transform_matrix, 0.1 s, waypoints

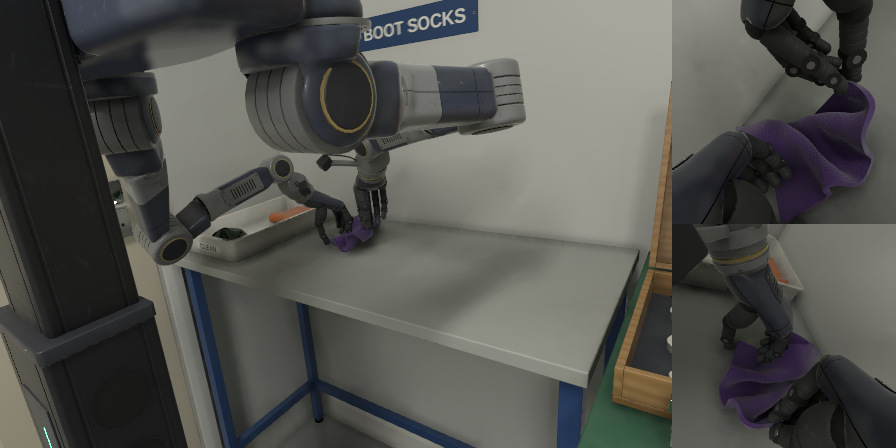R 546 101 73, 0 0 -100, 70 71 0, 0, tips 14 39 125, 21 49 125, 4 48 125, -13 47 121, -28 49 109. L 563 219 17, 7 -3 -100, -90 42 -7, 39, tips 15 -20 124, 21 -74 125, 4 -74 126, -13 -75 122, -27 -77 109. Base. Camera -247 -522 384, 71 64 -29, 64 -76 -11
right matrix: -0.711 0.703 0.004 0.546 0.703 0.711 0.001 0.101 -0.002 0.004 -1.000 0.073; gripper: 0.000; thumb: 0.014 0.039 0.125; index: 0.021 0.049 0.125; middle: 0.004 0.048 0.125; ring: -0.013 0.047 0.121; little: -0.028 0.049 0.109
left matrix: -0.425 -0.903 0.066 0.563 -0.905 0.424 -0.031 0.219 0.000 -0.073 -0.997 0.017; gripper: 0.039; thumb: 0.015 -0.020 0.124; index: 0.021 -0.074 0.125; middle: 0.004 -0.074 0.126; ring: -0.013 -0.075 0.122; little: -0.027 -0.077 0.109
base: 0.000 0.000 0.000

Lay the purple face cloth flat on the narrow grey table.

right matrix: -0.713 0.701 0.003 0.546 0.701 0.713 -0.001 0.101 -0.003 0.002 -1.000 0.073; thumb: 0.017 0.059 0.117; index: 0.020 0.038 0.121; middle: 0.005 0.043 0.123; little: -0.028 0.050 0.109
left matrix: -0.427 -0.902 0.063 0.563 -0.904 0.426 -0.031 0.219 0.001 -0.070 -0.998 0.014; gripper: 0.038; thumb: 0.015 -0.022 0.124; index: 0.021 -0.072 0.125; middle: 0.004 -0.072 0.126; ring: -0.013 -0.073 0.122; little: -0.027 -0.074 0.109
